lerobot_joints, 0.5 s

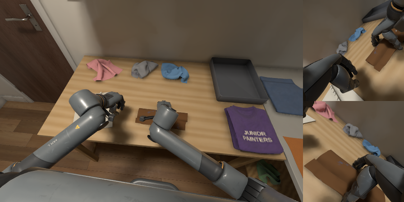R joints 14 18 -58 104 -12 -77 64, 469 12 21, 1 0 -100, 100 4 1, 96, tips 16 -11 122, 29 104 124, 6 105 125, -18 105 122. L joints -13 45 -23 135 18 -65 28, 436 211 91, 1 0 -100, -96 27 -1, 14, tips 17 -31 124, 25 -62 124, 6 -62 124, -14 -62 121. Torso joints 666. Base. Head 8 55. Camera 122 10 650, 57 8 -82, 14 -99 0
{"right_j1.pos": 13.7, "right_j2.pos": 18.1, "right_j3.pos": -58.2, "right_j4.pos": 104.3, "right_j5.pos": -12.2, "right_j6.pos": -77.4, "right_j7.pos": 63.6, "right_grip.pos": 100, "right_thumb_x.pos": 16.4, "right_thumb_y.pos": -11.2, "right_thumb_z.pos": 122.4, "right_index_x.pos": 28.9, "right_index_y.pos": 104.0, "right_index_z.pos": 123.8, "right_middle_x.pos": 5.6, "right_middle_y.pos": 105.1, "right_middle_z.pos": 124.6, "right_ring_x.pos": -17.8, "right_ring_y.pos": 104.8, "right_ring_z.pos": 121.5, "left_j1.pos": -13.2, "left_j2.pos": 45.1, "left_j3.pos": -22.7, "left_j4.pos": 135.3, "left_j5.pos": 17.6, "left_j6.pos": -65.0, "left_j7.pos": 27.8, "left_grip.pos": 14, "left_thumb_x.pos": 16.9, "left_thumb_y.pos": -31.2, "left_thumb_z.pos": 123.5, "left_index_x.pos": 24.8, "left_index_y.pos": -61.6, "left_index_z.pos": 124.4, "left_middle_x.pos": 5.6, "left_middle_y.pos": -61.7, "left_middle_z.pos": 124.5, "left_ring_x.pos": -13.9, "left_ring_y.pos": -62.0, "left_ring_z.pos": 121.3, "t1.pos": 666.0, "forward.pos": 0.0, "left.pos": 0.0, "turn_left.pos": 0.0, "pan.pos": 7.9, "tilt.pos": 55.1}

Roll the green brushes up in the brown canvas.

{"right_j1.pos": 13.2, "right_j2.pos": 18.3, "right_j3.pos": -58.4, "right_j4.pos": 104.8, "right_j5.pos": -12.6, "right_j6.pos": -77.6, "right_j7.pos": 63.7, "right_grip.pos": 100, "right_thumb_x.pos": 16.5, "right_thumb_y.pos": -11.4, "right_thumb_z.pos": 122.7, "right_index_x.pos": 28.6, "right_index_y.pos": 104.1, "right_index_z.pos": 123.8, "right_middle_x.pos": 5.6, "right_middle_y.pos": 105.3, "right_middle_z.pos": 124.5, "right_ring_x.pos": -17.5, "right_ring_y.pos": 105.0, "right_ring_z.pos": 121.5, "left_j1.pos": -13.2, "left_j2.pos": 45.1, "left_j3.pos": -22.7, "left_j4.pos": 135.3, "left_j5.pos": 17.6, "left_j6.pos": -65.0, "left_j7.pos": 27.8, "left_grip.pos": 15, "left_thumb_x.pos": 16.7, "left_thumb_y.pos": -31.2, "left_thumb_z.pos": 123.1, "left_index_x.pos": 24.6, "left_index_y.pos": -61.8, "left_index_z.pos": 124.4, "left_middle_x.pos": 5.6, "left_middle_y.pos": -61.9, "left_middle_z.pos": 124.6, "left_ring_x.pos": -13.6, "left_ring_y.pos": -62.1, "left_ring_z.pos": 121.3, "t1.pos": 666.0, "forward.pos": 0.0, "left.pos": 0.0, "turn_left.pos": 0.0, "pan.pos": 8.0, "tilt.pos": 55.1}
